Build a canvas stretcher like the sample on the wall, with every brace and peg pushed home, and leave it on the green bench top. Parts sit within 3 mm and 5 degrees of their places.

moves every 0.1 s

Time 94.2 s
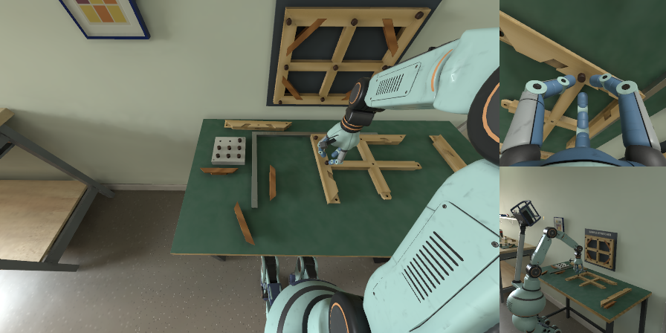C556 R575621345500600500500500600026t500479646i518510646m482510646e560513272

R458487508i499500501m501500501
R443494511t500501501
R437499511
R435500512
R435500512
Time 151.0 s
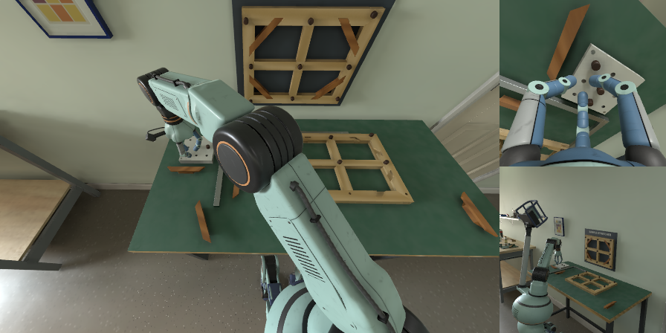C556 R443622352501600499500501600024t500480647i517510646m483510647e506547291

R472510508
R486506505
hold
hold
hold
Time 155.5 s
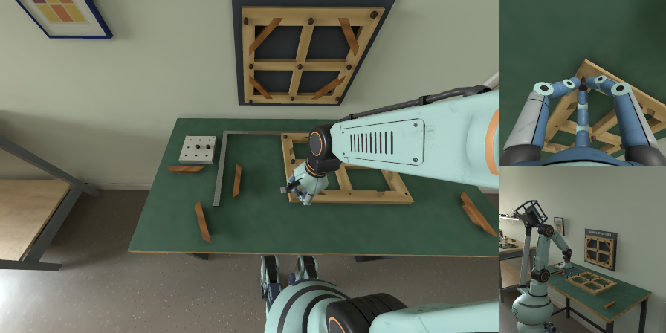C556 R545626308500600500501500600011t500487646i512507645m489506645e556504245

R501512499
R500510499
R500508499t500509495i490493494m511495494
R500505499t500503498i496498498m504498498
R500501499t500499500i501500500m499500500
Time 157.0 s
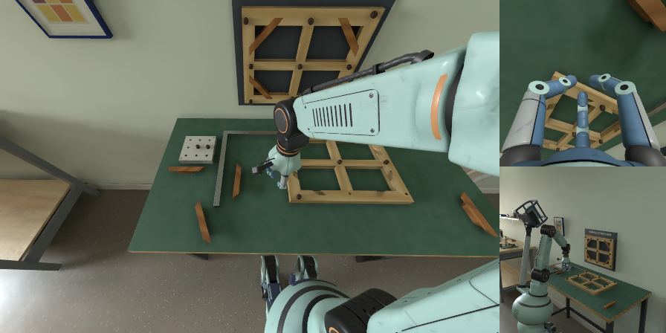C556 R524617320501600500501500600023t500481647i517510647m483510647e553506253

R447501531
R447501531
R447501530t500499500
R446501531
R447501532
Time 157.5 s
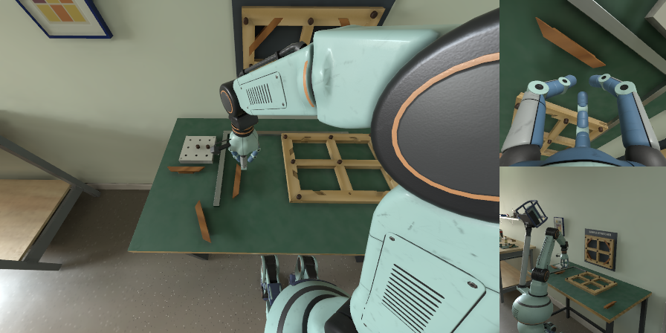C556 R495617337501600500500500600024t500480647i517510647m483510647e540514272

R447501532
R447501531
R447501531
R448502531
R449503530
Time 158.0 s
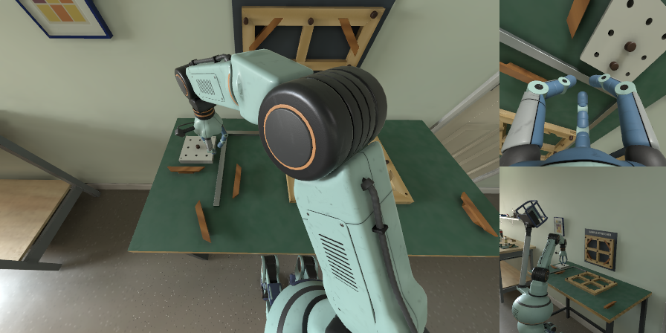C556 R467617353501600499500501600024t500480647i517510647m483510647e521531287

R451508529
R454514528
R466518520
R480517512
R491510506
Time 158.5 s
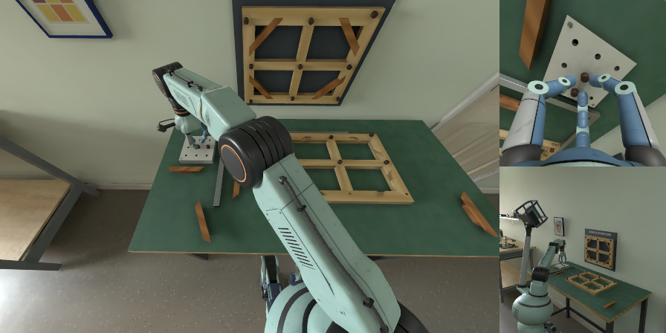C556 R449624364500600500500500600024t500480647i517510647m483510647e505556298

hold
hold
hold
R500506501
R500511501
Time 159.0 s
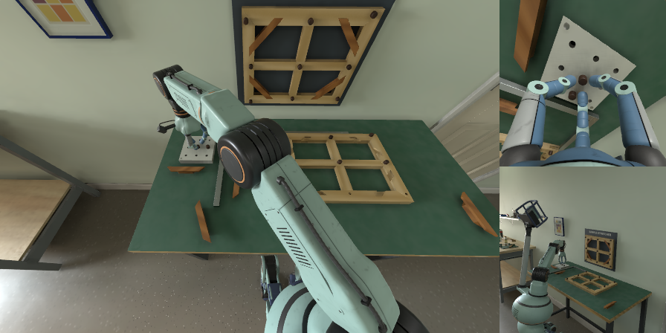C556 R448626364500600500500500600024t500480647i517510647m483510647e505558298

R500512501
R500509500t500505500i496497500m504498500
R500505500
Rt500505500i495497500m504498500
Rt500503500i498499500
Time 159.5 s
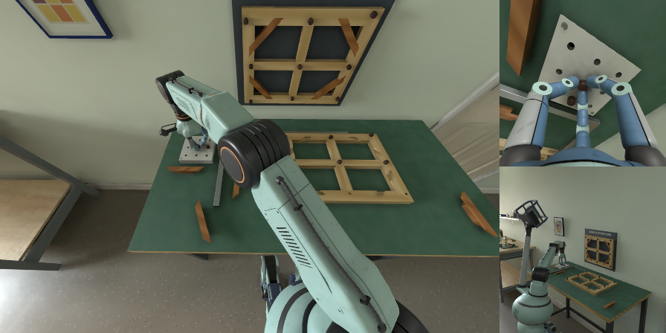C556 R448629364500600500500500600015t500485647i513507647m486508647e504559299

Rt500505498i493496497m507496497
Rt500510495i488493493m513493493
R500499500t500513493i484491490m516491490
R500487500t500512494
R501474500
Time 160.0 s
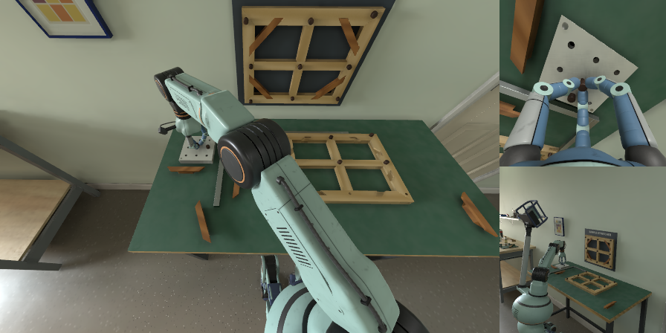C556 R448625364500600500500500600011t500487646i511506646m489507646e505558298

R508471497
R519476493
R536483487
R552491481
R560496478
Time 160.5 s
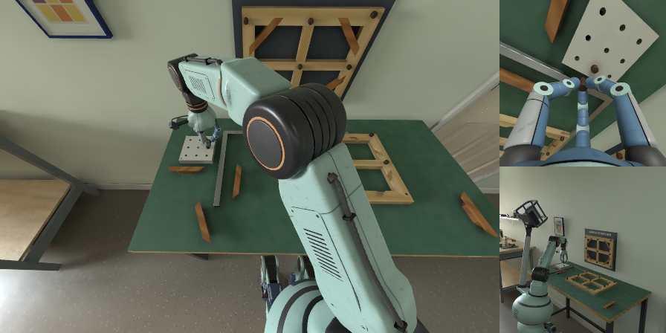C556 R466616358499600501500499600011t500487646i511506646m489507646e516538292

R561499477
R562500477
R562499477
R562499477
R562500477
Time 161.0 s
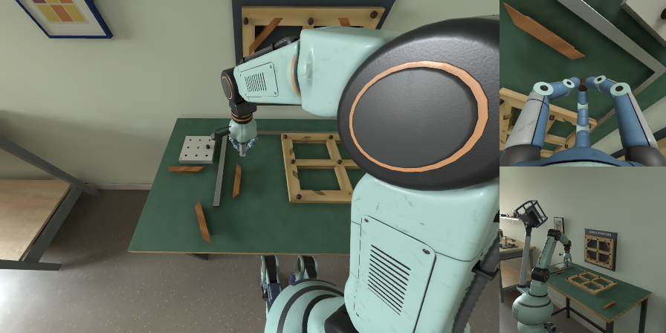C556 R500616345499600501501499600011t500487646i511506646m489507646e538518278

R562500477
R562500478
R562500478
R562500478
R562499477
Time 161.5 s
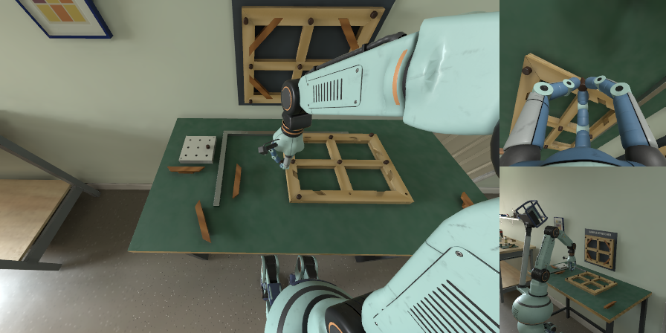C556 R534616333499600501501499600011t500487646i511506646m489507646e551509263

R562499477
R562500478m514491491
R563500478
R564500477
R563501477
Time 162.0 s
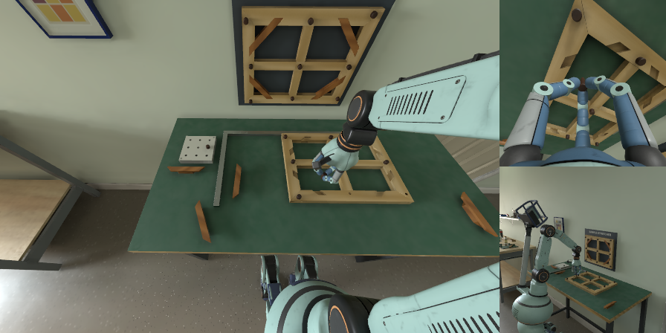C556 R567616320498600501501499600011t500487646i511506646m489507646e556505250

R561506478
R557511480
R542515486
R528516491
R514511496
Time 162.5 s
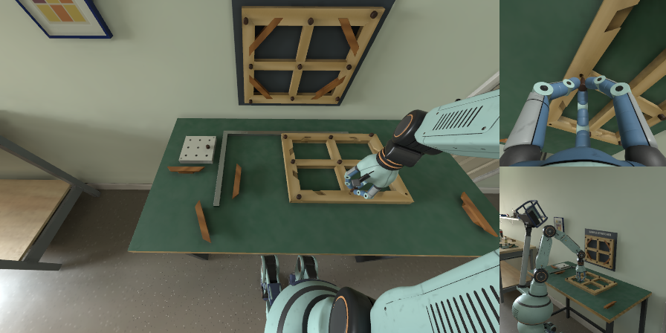C556 R589623312499600501501499600011t500487646i511506646m489507646e558506252

hold
hold
R500500500499500499500
hold
hold
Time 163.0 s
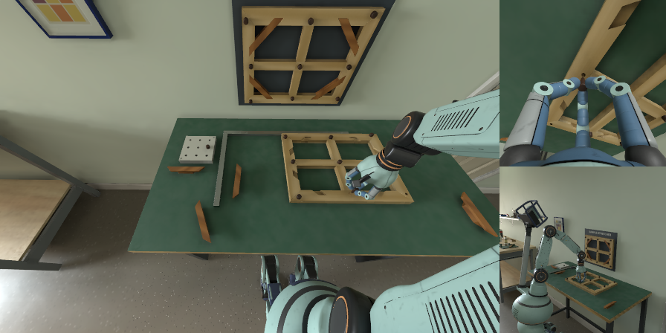C556 R590623312500600500501500600011t500487646i511506646m489507646e559506253

R499505500
R497510500
R498512500
R499511500
R500510500
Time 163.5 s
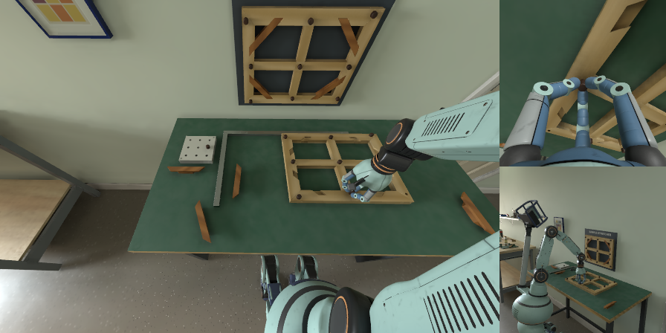C556 R589628312500600500501500600011t500487646i511506646m489507646e560507256

R500509500t500509496i489494494m510492494
Rt500503499i496498498m504497498
Rt500499500i501501500m499501500
R500499500t500497500i503502500m498502500
R500496500t500495500i504502500m496502500
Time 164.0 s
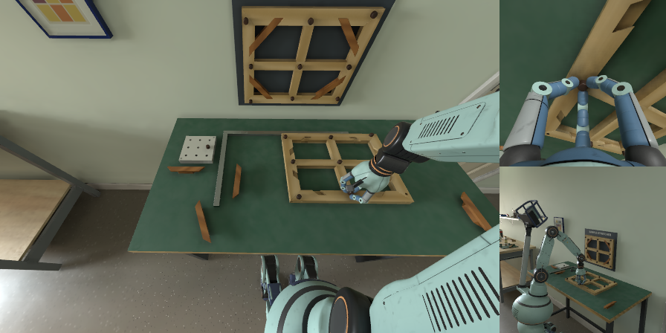C556 R589629312500600500501500600016t500484646i514508646m486508646e560507257

R500486500t500491500i508504500m493504500
R499477501t500497500i503502500m497502500
R492474503
R482478507
R466486514i499500501
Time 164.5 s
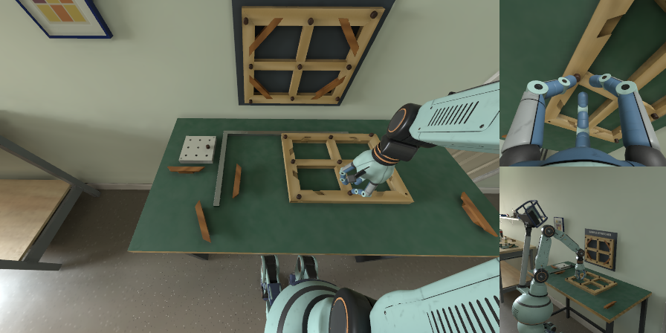C556 R584618314500600500501500600024t500480646i517510646m483510646e557505250

R452493520i500500501
R444498523m500500501
R442500524
R441500524
R442501523
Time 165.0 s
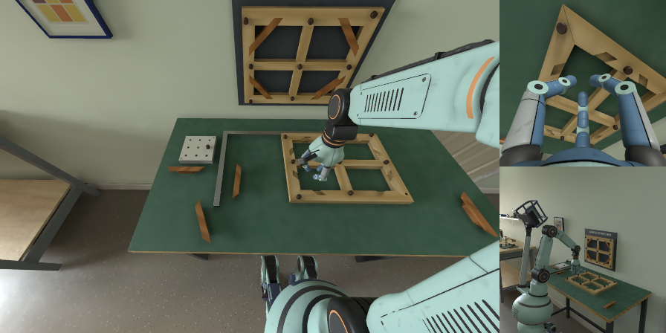C556 R554617326501600499500501600024t500480646i517510647m483510647e556506254

R443501523
R442501523501500502500
R441501524
R441501524
R442501523
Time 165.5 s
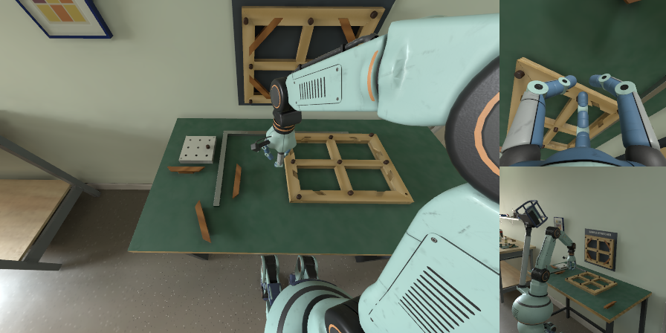C556 R523617339501600500501500600024t500480646i517510647m483510647e549511267

R442501523
R441501524
R442501524
R442501524
R443502523
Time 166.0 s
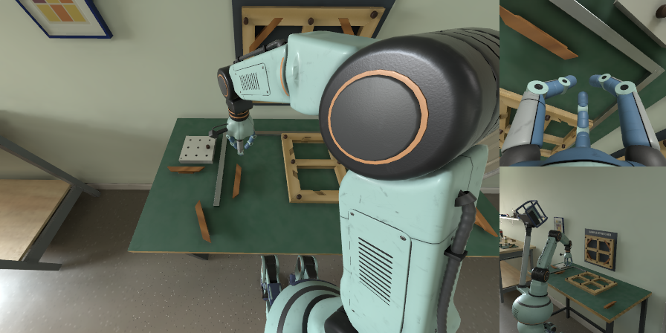C556 R492617351500600500501500600024t500480646i517510647m483510647e535521282

R442502523
R442503523
R446508521
R451514519
R464517515
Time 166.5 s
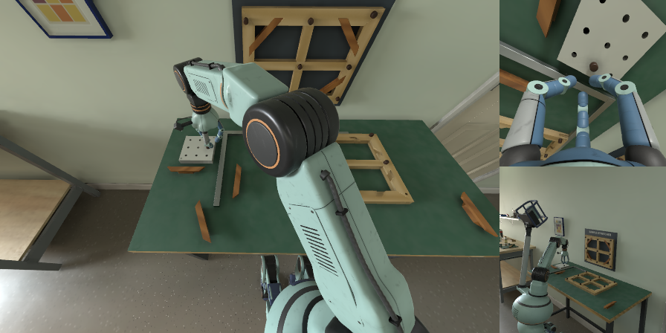C556 R463621362500600499500501600024t500480646i517510647m483510647e516541294

R478517510
R489510505
hold
hold
hold
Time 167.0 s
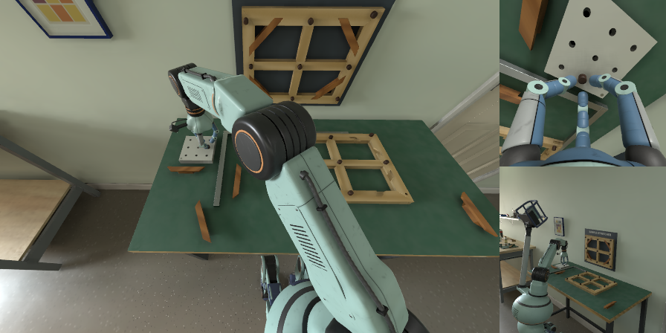C556 R459624364500600500500500600024t500480646i517510647m483510647e512548297

R501506500
R501512500
R501513500
R500510500t500504501i495497500m505497500
R500506500
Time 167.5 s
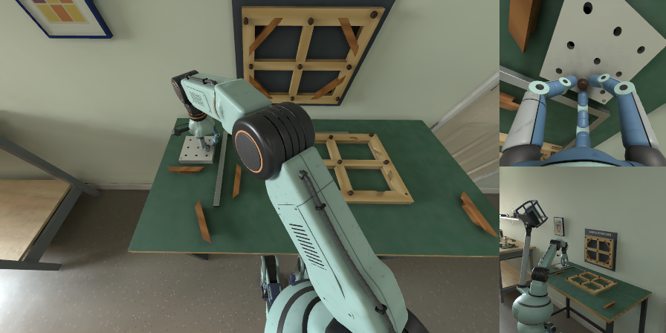C556 R459629364500600500500500600020t500482647i516509647m485509647e512549298

Rt500505500i495497500m505497500
Rt500501499i499499499m501499499
Rt500506497i493496496m507496496
Rt500511495i487493493m513493493
R500500500t500513494i484491491m516491491
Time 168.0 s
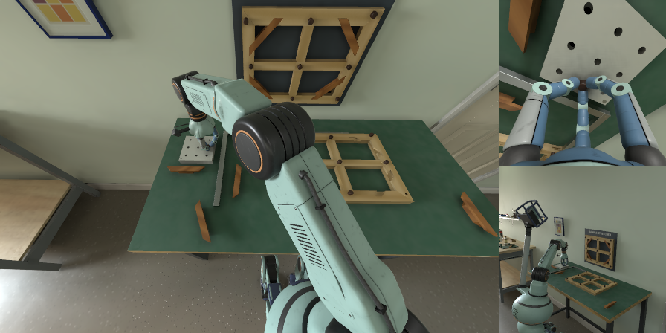C556 R459629364500600500500500600011t500486646i512507646m489507646e512549298

R500488500
R501475500m514492492
R507471498
R517475495
R534482491
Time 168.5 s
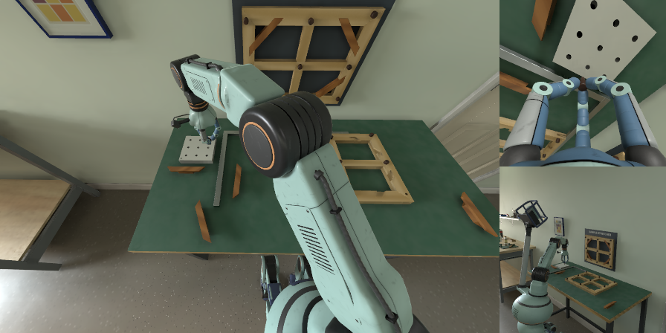C556 R464617362500600500500500600011t500486646i512507646m489506645e515543295

R550491486
R560496483
R562498482
R562499482
R561500483
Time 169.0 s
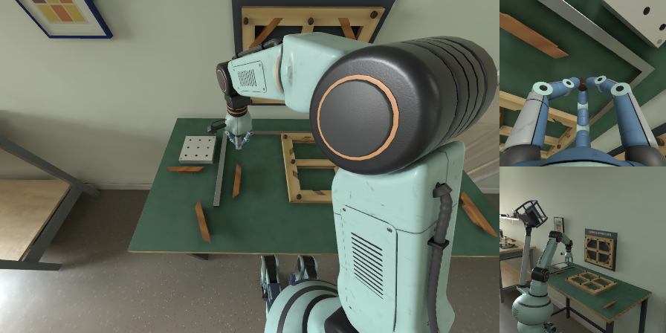C556 R496616353499600501500499600011t500486646i511507646m489506645e534523284

R562500482
R562499482
R561499482
R561500482
R561500483
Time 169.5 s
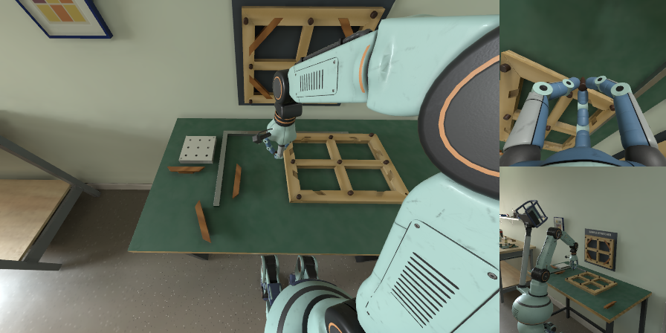C556 R530616343499600500500500600011t500486646i511507646m489506645e549513271

R562499483
R561499483
R562500483
R563500483
R562500482i486490491
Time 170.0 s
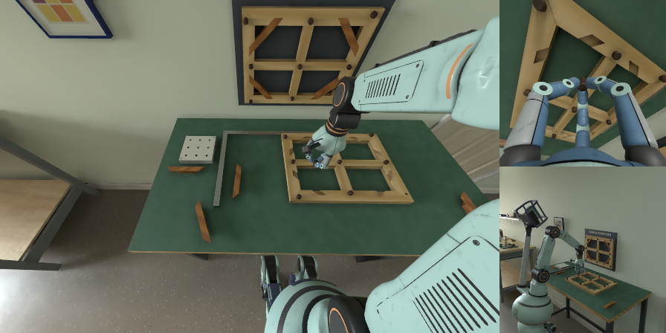C556 R563616334499600501500499600011t500486646i511507646m489506645e556508261

R561500482
R562500483
R564500483
R563500483
R563500482
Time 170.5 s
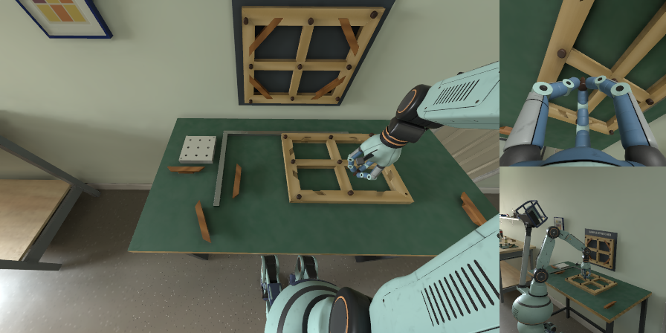C556 R596616324499600501501499600010t500486646i512507646m490506645e561508259

R564500482
R563500483
R562501483
R560506483
R556512484
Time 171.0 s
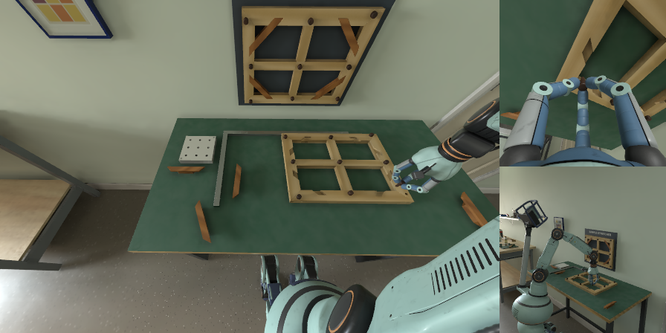C556 R629618315499600501501499600010t500486646i512507646m490506645e573511264

R543516488
R527516494
R513510498
R505503500
R501501500
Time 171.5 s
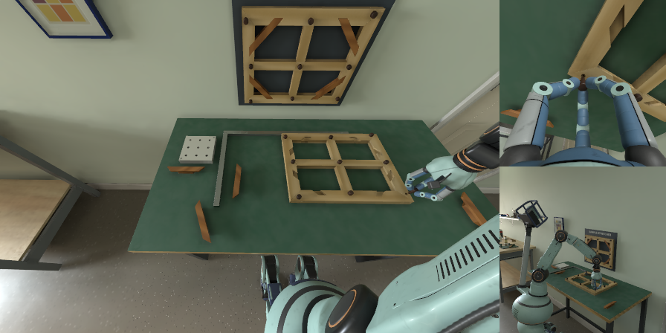C556 R639623312499600501500499600010t500486646i512507646m490506645e581515268

hold
R500501500
R500507501
R500513501
R500516501
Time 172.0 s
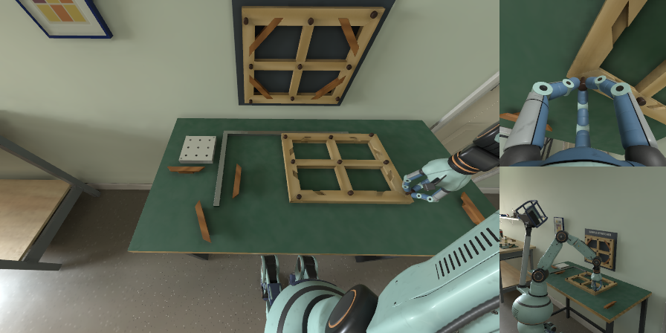C556 R639627313500600500501500600010t500486646i512507646m490506645e582516269

R500514500t500509496i489492494m510494494
Rt500503499i496497498m504498498
Rt500499500i501501500m499501500
R500499500t500497500i503502500m497502500
R500496500t500495500i504502500m496502500
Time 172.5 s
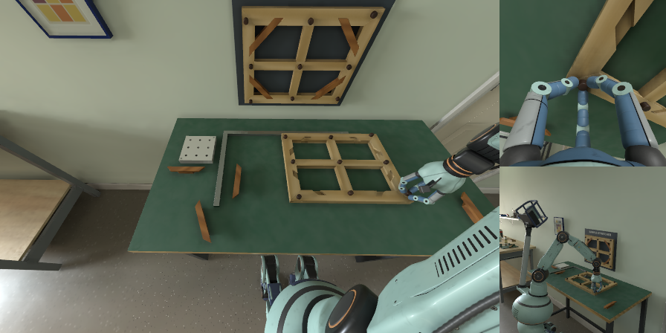C556 R639629312500600500501500600016t500484646i514508646m487508646e583517270

R500486500t500492500i507504500m492504500
R501476500500501500500
R506475498500508500500t500491501i508505501m491505501
R514480495499515500500m493504501
R526487492499524500500t500496500
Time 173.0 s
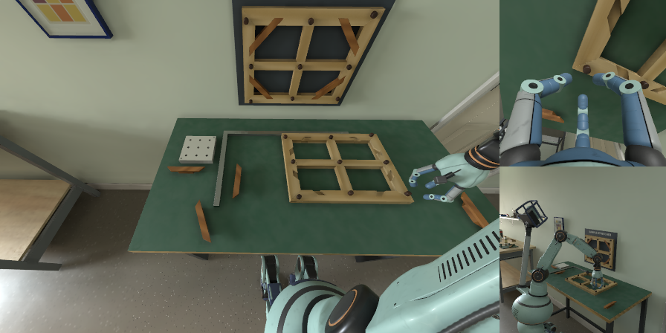C556 R643618311500600500516500599039t500472647i523513647m477514646e582515267

R537493489500531500500i502501500
R543497486500535500500
R544499486500536500500
R544500486500536499500
R545501486500536499500
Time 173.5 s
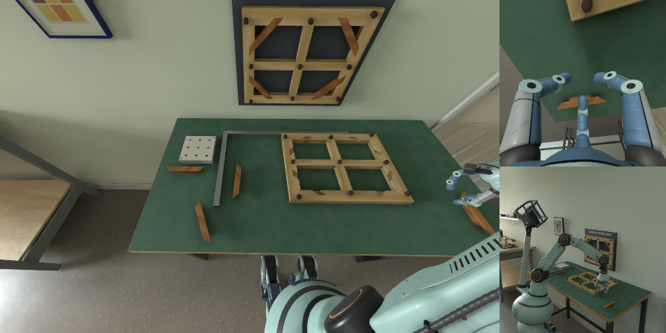C556 R666617304499600500574500568041t500472646i524514647m475514647e595520268

R544503486500535499500
R543505486500535499500
R539513488500534499500
R534520489500533499500
R524521492500526500500
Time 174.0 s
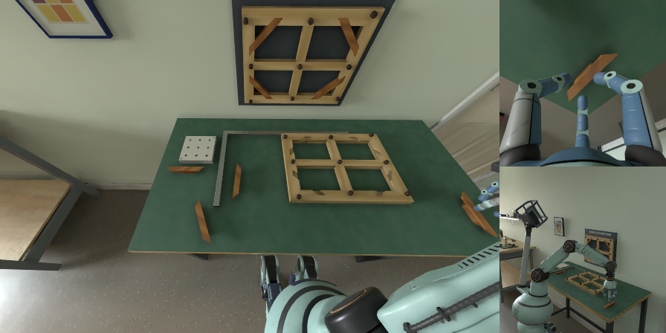C556 R687624298499600500599501511041t500472646i525514647m475514647e611531267

R515518495500518499500
R507510498500508499500
hold
hold
hold
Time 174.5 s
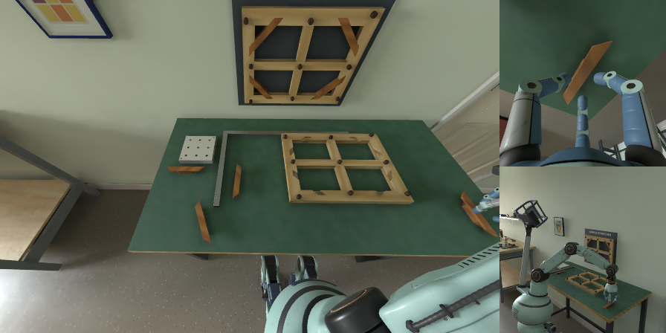C556 R690627297500600500600500500041t500472646i525514647m475514647e615535268

R500508501500500499500
R500515502
R500517501
R500515500t500505500i494497500m505497500
R500509500t500511500i489494500m510494500
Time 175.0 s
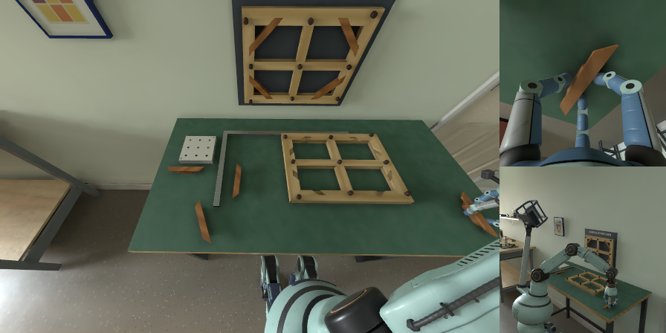C556 R690634297500600500600500499036t500474646i522513647m477513647e616537269

Rt500511500m510494500
R500500500t500503499i495497498m505497498
Rt500506496i493495495m507495495
Rt500510494i490491493m510492493
R500498500t500511495i493493495m507493495
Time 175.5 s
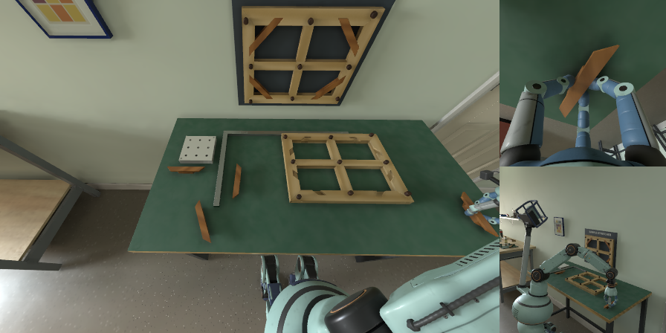C556 R690634297500600500600500499018t500478646i511509644m489509643e616537269

R500486500t500512495i495492497m504493497
R499475500501499500500i499492498m501493499
R496474502500494500500m500492499
R492479504500487500500
R482486508500478500500i500491498
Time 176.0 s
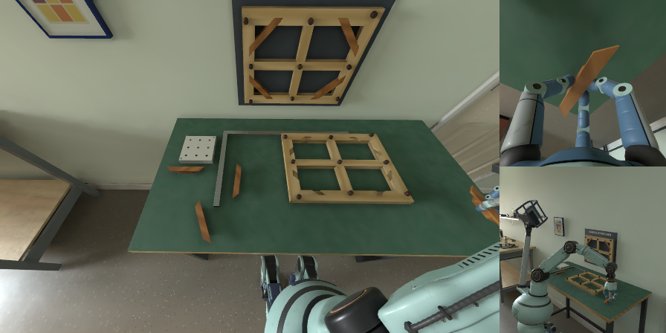C556 R688624298501600501599499513017t500478646i510509644m489509644e612533268

R472491512500470500500t500511495i494494496m506494496
R466495514500466500500
R463497515500464500500
R464499515500464500500
R464500515499464501500i499493498m502494498
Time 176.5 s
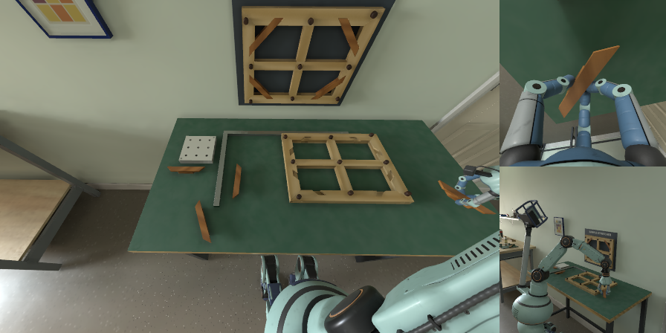C556 R669622306501600501571498571015t500478646i507509642m492509642e600524269

R464500515499465501500
R464500515500464500500
R464499514500465500500
R463499515500464501500m501493498
R464500515500464501500
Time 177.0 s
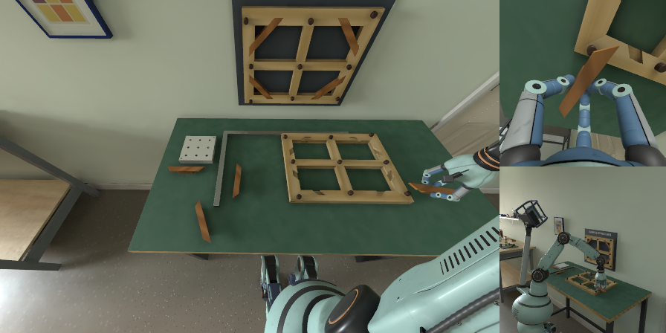C556 R649622314500600501511499599015t500478646i507509642m492509642e588518269

R464500515500464501500t500512495i500492498
R464501515500464501500
R464502515500464501500
R466506514500465500500
R469510513500468500500t500511496i497494498m503494498
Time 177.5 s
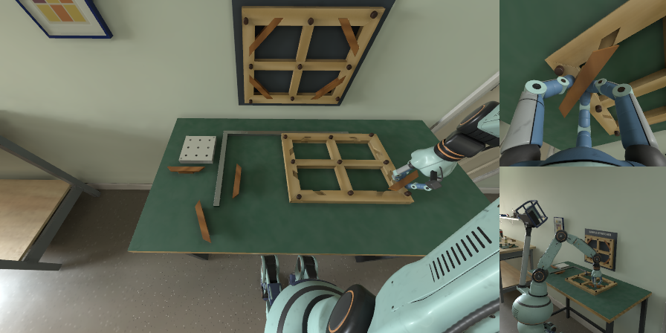C556 R630624321500600501447499585015t500478646i508509642m492509642e578515270

R475512510500475501500
R483510507501482501500
R491506504501491501500
R498501501500497500500
R500500500
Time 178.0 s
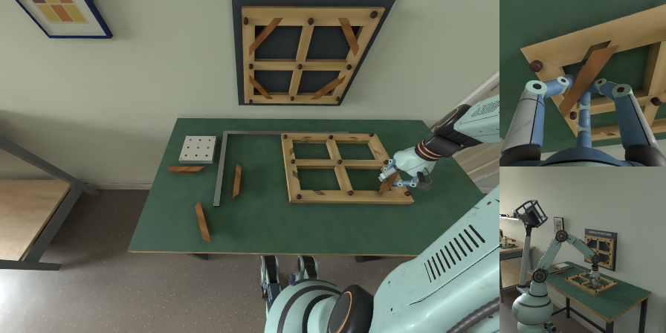C556 R624627324499600501429498570015t500478646i507509643m492509643e576515271

hold
R500501500
R500505499502501501500
R500510499503501501500
R500512499502501501500
R501510500501500501500
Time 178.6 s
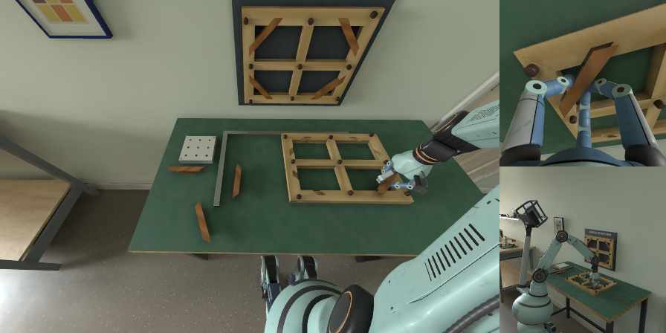C556 R623631324498600504430496571014t500478646i507509643m492509643e577516272

R500507500501500501500
R500504500
R501502499
R501501498
R500503499497500497500
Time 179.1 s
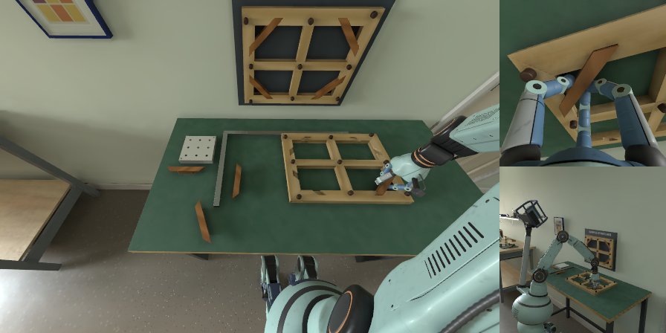C556 R624633323497600505430494571014t500478646i507509643m492509643e579517272

R499504501494500495500
R499504502494500494500
R499504501495500495500
R499502500497500497500
hold
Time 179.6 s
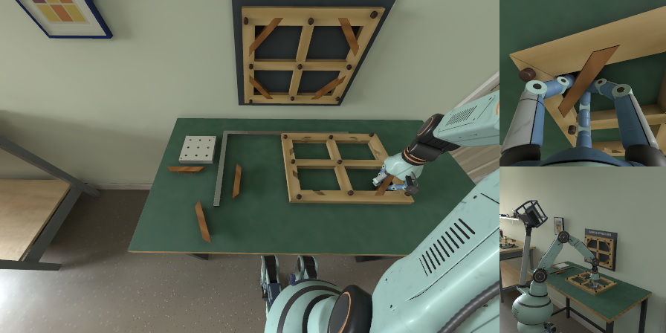C556 R624635323505600496430507571014t500478647i507509643m492509643e577518275

hold
R500499501t500509497i498495498m502496498
Rt500503499i499498499m501498499
R499499501t500499500i501501500m499501500
R499498500t500497499i503502500m497502500
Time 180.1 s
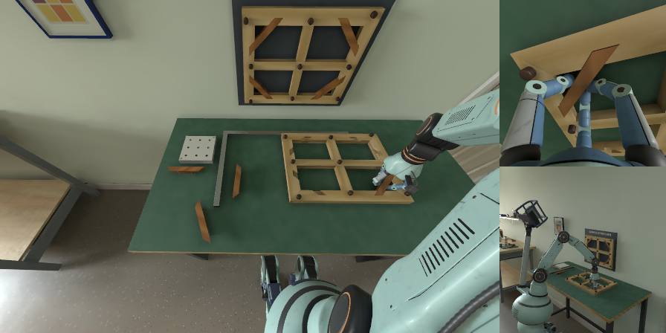C556 R623634324506600496430507571016t500476647i507509643m492509643e577518275

Rt500496499i505503500m495503500
R500496501t500493499i512505502m488504502
R500486501t500496500i513504503m488504503
R498475500t500499500i511502503m490502503
R492472500500499500500m494501502
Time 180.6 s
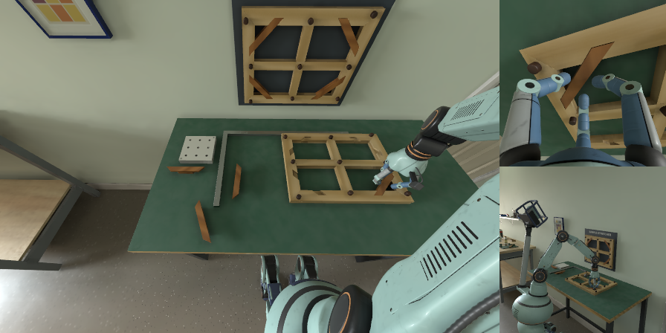C556 R623628324506600496430507571037t500470646i521514645m479514645e575516272

R482475500500496500500i504500501
R463484501500493501500m498501501
R446492502500492501500
R439496502501491501500
R436499502501490502500m499500500
